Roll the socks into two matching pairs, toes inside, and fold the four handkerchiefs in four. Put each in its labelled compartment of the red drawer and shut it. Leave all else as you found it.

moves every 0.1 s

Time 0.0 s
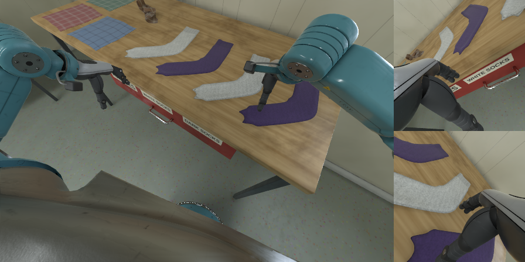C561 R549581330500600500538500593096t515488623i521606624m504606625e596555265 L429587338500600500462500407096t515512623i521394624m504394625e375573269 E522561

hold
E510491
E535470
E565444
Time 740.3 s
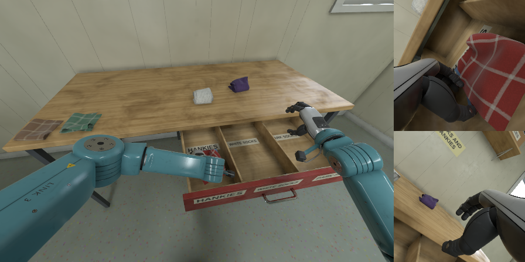C545 R584586351501570571500429570059t515510624i521584625m504584625e603599236 L496637333478597504519508402046t518484624i521424626m504424626e442568298 E500545

L500503502t501508500i500496500m500496499
L499503502500501500500
Lt501508500i500496500m500496500
L499502502500501500500t500508500i500496500
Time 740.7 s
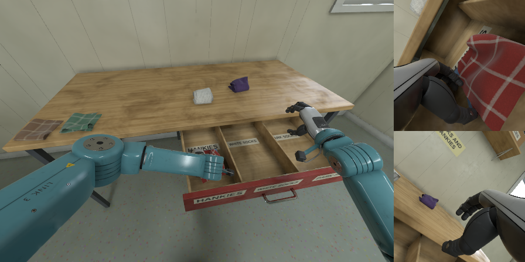C545 R584586351501570571500429570059t515510624i521584625m504584625e603599236 L496637334478598503518507402054t517489624i521420626m504419625e442568298 E500545

L499502502t500509500i500496500m500496500e500497501
L499502502i500497500m500497500
L499502502500501500500t499507499i500496500m500496500
L499502502t499507499i500495500m500496500
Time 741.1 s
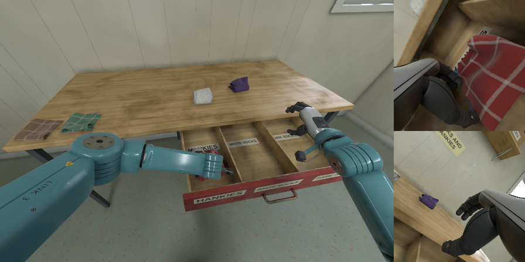C545 R584586351501570571500429570059t515510624i521584625m504584625e603599236 L495638335478598503517507402065t517496624i521416626m504415625e442567298 E500545

L499502502m500496500
L499502502500500500500t499506500i500495500m500496500
L499501502499501500500i500495500m500497500
L499501502t500503500i501495500
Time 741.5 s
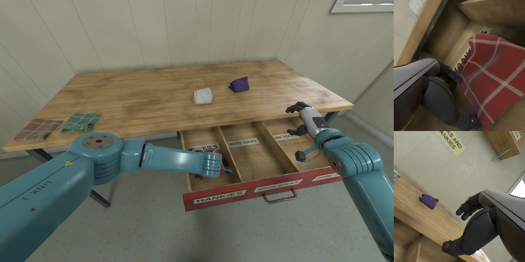C545 R584586351501570571500429570059t515510624i521584625m504584625e603599236 L495638336478598502516506402076t515502624i521410626m504410625e442567298 E500545

Lt500501500i501496499
Lt500494501i500502500m500502500
Lt500486501i500508500m500504499
Lt501479501i499512501m500506500
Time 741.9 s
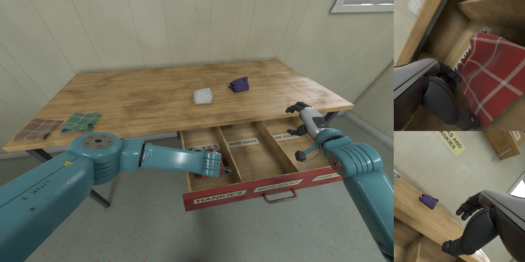C545 R584586351501570571500429570059t515510624i521584625m504584625e603599236 L495638337478598502516506401073t515498624i521411625m504412625e442567298 E500545

Li500510500m500505500
Lt501490500m500505500
Lt501496499i500505499m500506500
Lt500508499i500496500m500498500
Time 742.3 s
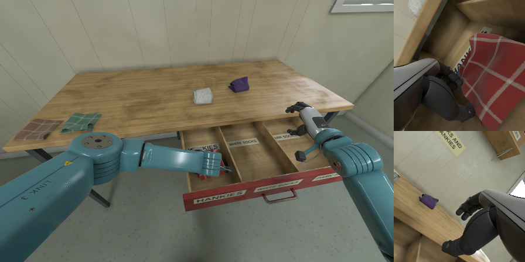C545 R584586351501570571500429570059t515510624i521584625m504584625e603599236 L495638337478598502516506401049t515483625i521420625m504418625e442567298 E500545

Lt500517499i500488500m500491500
Lt500519499i501485500
Lt500515499i501488499
Li501493499
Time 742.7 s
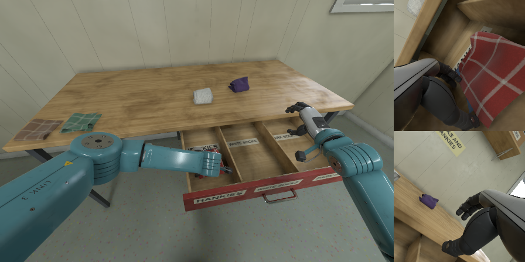C545 R584586351501570571500429570059t515510624i521584625m504584625e603599236 L495638337478598502516506401078t515501624i521406625m504410625e442567298 E500545

hold
Lt500498500i500499499
Lt500494501i499504501
Lt500493501i499505501
